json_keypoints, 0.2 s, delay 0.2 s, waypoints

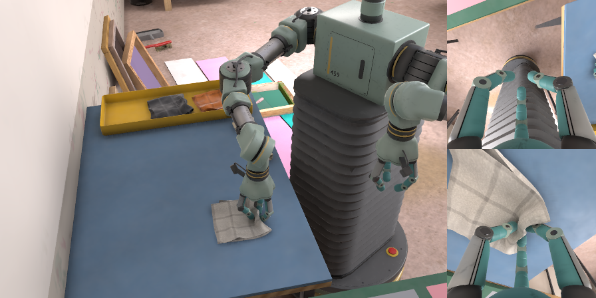R 539 76 16, 1 -1 -100, -90 45 -1, 15, tips 0 -16 147, 12 8 147, -13 8 147. L 341 335 191, 0 0 -100, 97 -24 0, 27, tips 0 21 146, 18 -11 147, -19 -11 147. Base. Camera 1131 741 961, -46 -63 -62, -78 62 -5
{"right": {"points": [538.3, 76.4, 135.8, 554.7, 67.8, 16.0, 523.8, 83.3, 15.7], "thumb": [0.0, -16.4, 146.6], "index": [11.8, 7.6, 147.3], "middle": [-13.2, 8.1, 147.3]}, "left": {"points": [341.7, 335.5, 310.5, 364.1, 329.8, 190.5, 318.8, 341.1, 190.6], "thumb": [0.0, 21.1, 146.5], "index": [18.5, -10.9, 146.5], "middle": [-18.6, -10.7, 146.8]}, "base": [0.0, 0.0, 0.000]}

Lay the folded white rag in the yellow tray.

{"right": {"points": [541.2, 74.9, 133.1, 550.1, 69.7, 13.2, 532.2, 78.6, 13.1], "thumb": [0.0, -17.0, 146.9], "index": [4.0, 2.9, 147.0], "middle": [-4.8, 3.0, 146.8]}, "left": {"points": [342.1, 335.4, 310.3, 364.6, 330.1, 190.3, 319.1, 341.5, 190.4], "thumb": [0.0, 21.4, 146.1], "index": [18.7, -11.0, 146.3], "middle": [-18.3, -11.0, 146.5]}, "base": [0.0, -0.1, 0.000]}
